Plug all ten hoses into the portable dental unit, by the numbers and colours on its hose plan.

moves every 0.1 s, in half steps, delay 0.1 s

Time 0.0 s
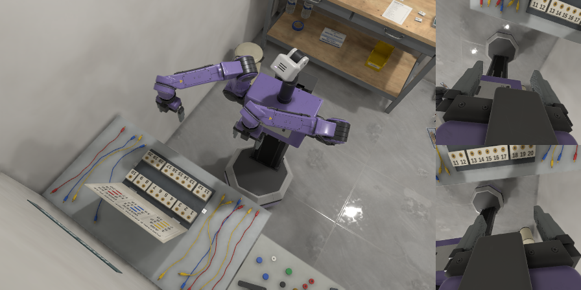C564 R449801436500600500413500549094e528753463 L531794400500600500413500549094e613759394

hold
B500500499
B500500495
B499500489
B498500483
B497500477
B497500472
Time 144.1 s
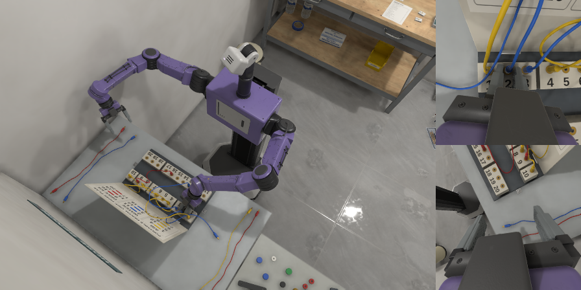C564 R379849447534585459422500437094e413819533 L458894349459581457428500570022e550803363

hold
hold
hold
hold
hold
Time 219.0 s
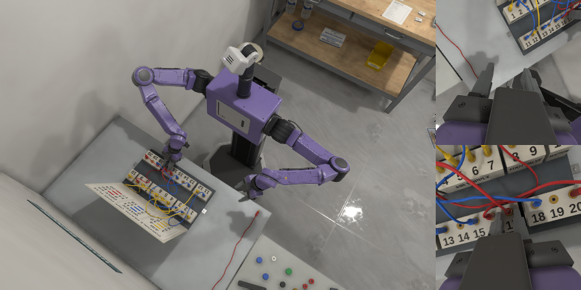C564 R434890409466585459424500565022e412797487 L527846357454589499472487595054e631818378

R527344533501494499500e522444596 L577566471556468428500
R521338532503492500500e525452599 L572566473555468426500
R508338536506488497500e520476611 L565566474552468426500
R492342545507482496533e512508624 L559568476551470425500
R466360563509472492500e496568639 L552574480549470423500
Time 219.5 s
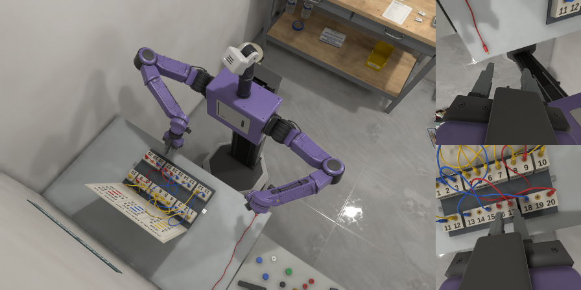C564 R438861415467585458421500561022e415787506 L542859352497595530443473578054e619805371

R441382580510462491500e486624639 L545584484547472423500
R414414599512454489500e490664635 L537600488542476424500
R395442608512446489540 L529614490536480427500
R385468612510440491500 L520618493529484439500
R382486611506432492500e533648581 L513608496519490453500
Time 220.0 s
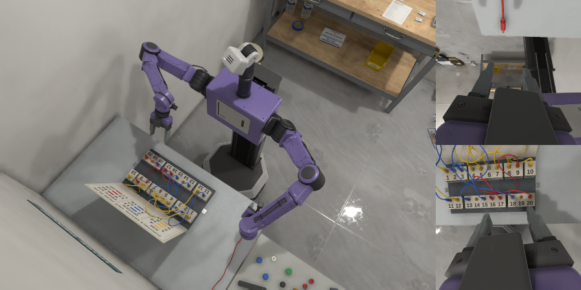C564 R427839430482589458409501541084e414808532 L550876348533573561420487558054e593800361

R381502613502426496500 L507576499510494472500
R381512616497422500500
R381522613494422503500
R387526607490424504500
R399528594488430505500 L500502500500500500500
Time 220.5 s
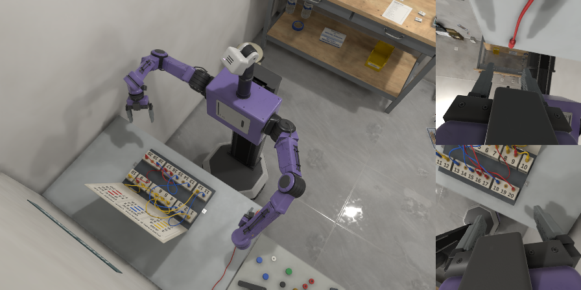C564 R405838451506589455400503494094e421833544 L552890348544559568416500554054e578808357

R414526578488440505500
R442520552490460504500
R467512529494478503500
hold
hold
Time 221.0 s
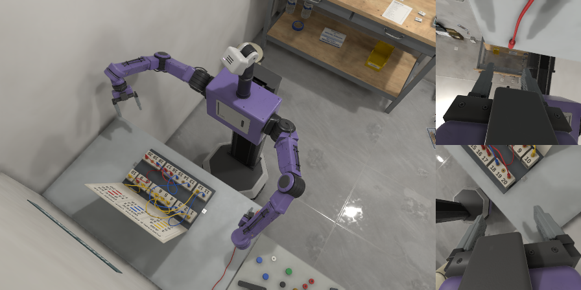C564 R389842465521586453409499458094e424838546 L552890348544559568416500554054e577808356

hold
hold
L505516509500500500468
L509534516e516522497
L513552521e512530495
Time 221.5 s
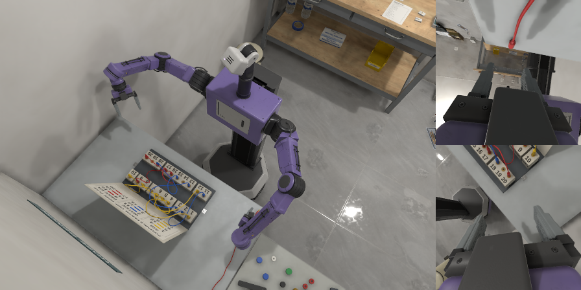C564 R389842465521586454410499457094e424838546 L552890348544559568416500554050e577808356

L513558518e509534495
L508556512e499532496
L505550506
L501538501
L499526501
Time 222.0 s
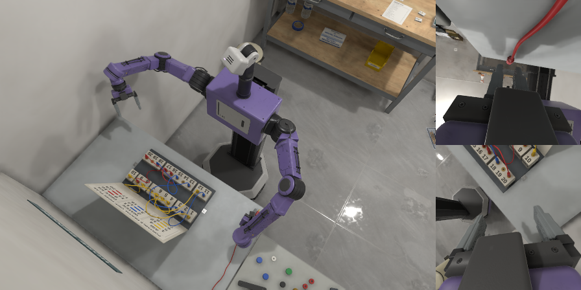C564 R389842465521586454410499457094e424838546 L554901351544558568416500554022e578814356

L500512500
L500506500500500500478
hold
hold
hold
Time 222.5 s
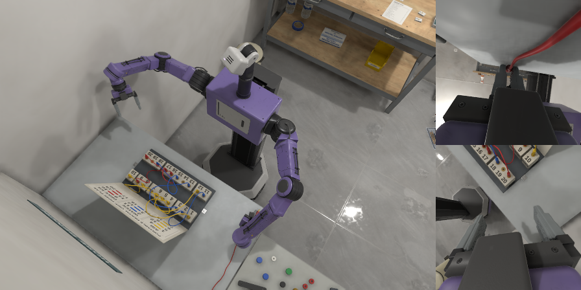C564 R389842465521586454410499457094e424838546 L554904351544558569416500554012e577816355

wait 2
L498462504497500503500
L494422508493500507500
L485380519488498511500e566412519
L477356531485498516500e578402530
L469346544482496519500e586404538
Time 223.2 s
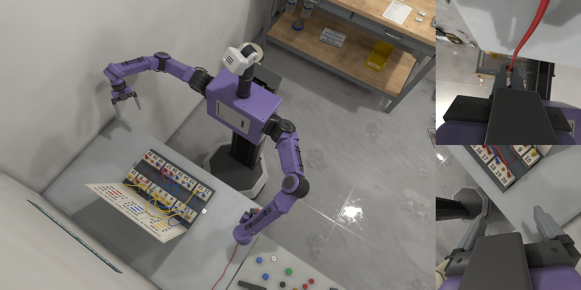C564 R389842465521586454410499457094e424838546 L553895352542562566416499554012e582809356

L463344549480496523500e585410547
L459346556479494524500e581420551
L454348560479494524500e574430555
L451350565477494526500e566438556
L447350569477494529500e558446555
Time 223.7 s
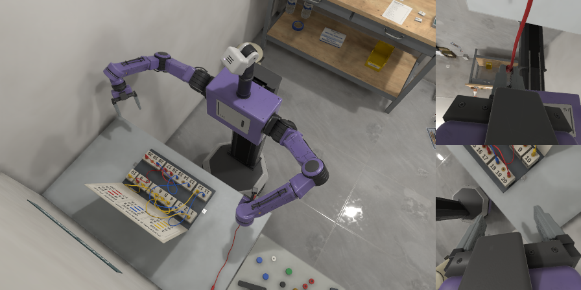C564 R389842465521586454410499457094e424838546 L546866361530576558415494552012e599792365

L444354572476494530500e552450555
L440358573471494531500e546464548
L428366576467496535500e537488529
L417386575458496537500e522504510
L402446567450498537500e496506496
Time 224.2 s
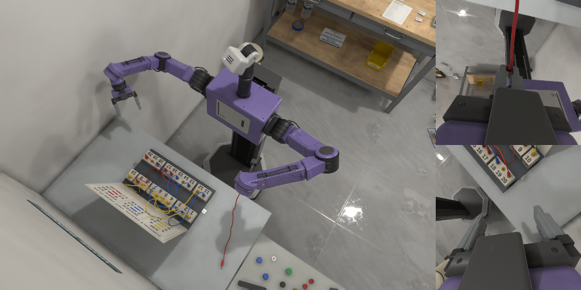C564 R389842465521586454410499457094e424838546 L533836376509591540415486551012e609783375

L387510554446498535500e468492488
L370560541445500531500e431474486
L358580536448500526500e399456489
L349580536451500523500e368444497
L345576540452500522500e345440510
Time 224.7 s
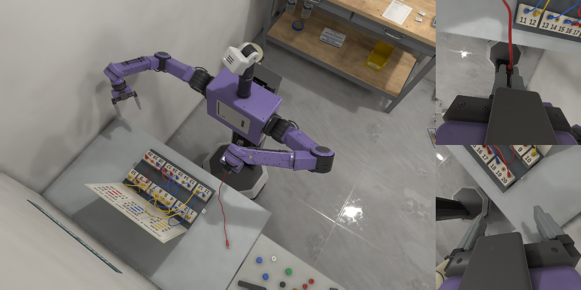C564 R389842465521586454410499457094e424838546 L511839385491599506417489555012e602780374

L342570543454500520500e330442527
L341568544456498520500e319450544
L342568543458498519500e313462561
L344574539458498519500e312478578
L351586532458498519500e317498587
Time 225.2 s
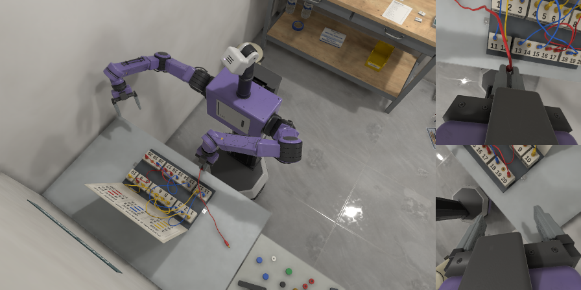C564 R389842465521586454410499457094e424838546 L481852393480595476417496555012e569769379

L364602523461500519500e325520590
L395620503468500518500e352538574
L428634486475502514500e378554553
L457632474484502512500e407560528
L473618470
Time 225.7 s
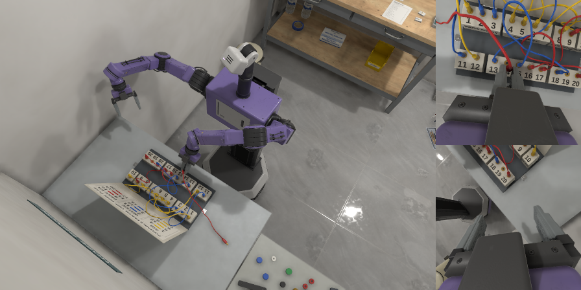C564 R389842466521586454410499457094e424838546 L460870395472585456416500555012e537772394

L486582478
hold
hold
hold
hold
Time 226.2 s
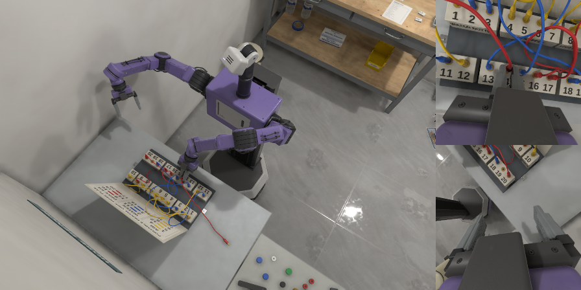C564 R389842465521586454410499457094e424838546 L456886391468582453417500555012e528780396

hold
hold
hold
hold
hold
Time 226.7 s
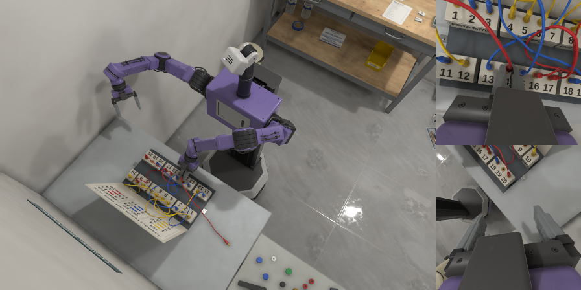C564 R389842465521586454410499457094e424838546 L456886391468582453417500555012e528780396

hold
hold
hold
L501514499e496516487
L503526497e494530476
L503534497e491534475
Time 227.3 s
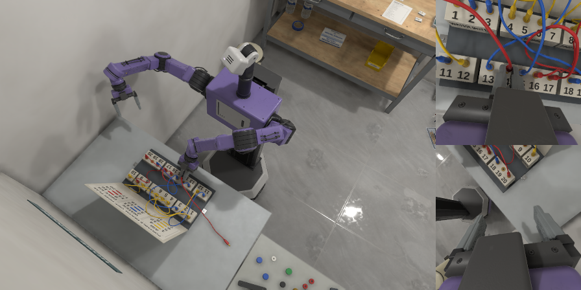C564 R389842466521586454410499457094e424838546 L456887391468582453417500555012e528781395

L501532499e489528485
L501528499e488520495
L501524501e489516499
L501516501e492510500
Le494508500
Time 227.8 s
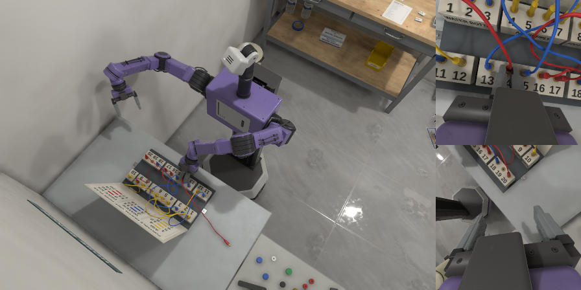C564 R389842466521586454410499457094e424838546 L456892391468582452417500555012e526786392

L500508500500500500500
hold
hold
L500504500
L500506500
